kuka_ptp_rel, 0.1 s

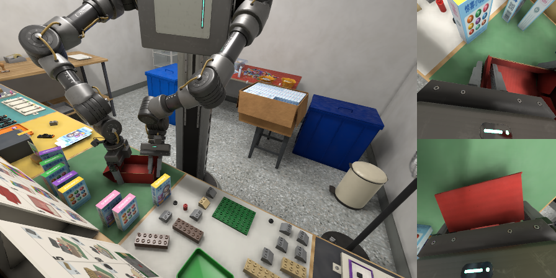R joints 65 19 -118 83 -44 -15 49, 435 -142 14, -2 14 -99, -98 -22 -1, 108. L joints 52 -12 -116 69 -70 -68 13, 438 -15 32, 62 14 -77, 23 -97 1, 20. Torso joints 904. Base. Camera 935 256 592, -81 -11 -57, -20 98 8

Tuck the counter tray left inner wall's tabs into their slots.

R: GRIP(103.2)
L: PTP_REL {A1 0.14, A2 0.07, A3 0.11, A4 0.12, A5 -0.11, A6 0.03, A7 0.02}
L: GRIP(16.7)
